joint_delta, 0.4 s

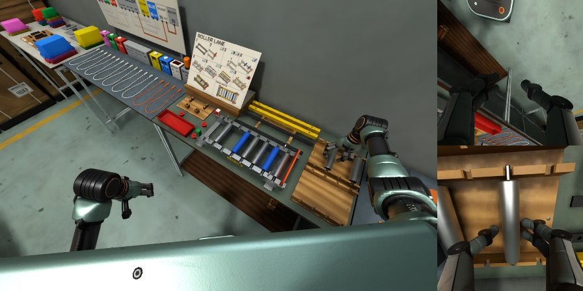R joints 26 42 49 37 -84 -76, 473 -608 37, 0 0 -100, 64 77 0, 38, tips 0 -28 146, 12 27 146, -12 27 146. L joints -19 19 140 17 -107 -66, 330 269 129, 21 0 -98, -15 99 -3, 36, tips 0 27 145, 12 -26 146, -12 -26 147. Torso joints 891. Base. Camera 123 -7 731, 55 -4 -83, -8 -100 0

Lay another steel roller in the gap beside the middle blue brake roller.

R504494485493512495499t500500500i500500500m500500500 L500500500500500500501t500500500i500499500m500500500 B500500500
